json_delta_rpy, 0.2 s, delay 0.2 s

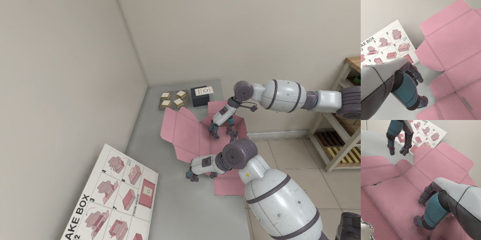R 726 -171 823, -2 5 -100, 71 70 2, 41, tips 22 27 153, 30 88 155, 6 88 154. L 710 108 867, 6 -5 -100, -91 -41 -4, 45, tips 21 -25 154, 30 -91 155, 6 -91 155. Base. Camera 532 406 1549, 44 -57 -69, -87 -47 -17

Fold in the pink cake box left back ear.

{"right": {"thumb": {"thumb_x": -0.2, "thumb_y": -1.0, "thumb_z": -0.4}}, "left": {"position": {"x": -6.4, "y": -19.2, "z": -7.2}, "rotation": {"roll": -2.2, "pitch": 0.7, "yaw": -0.5}}}
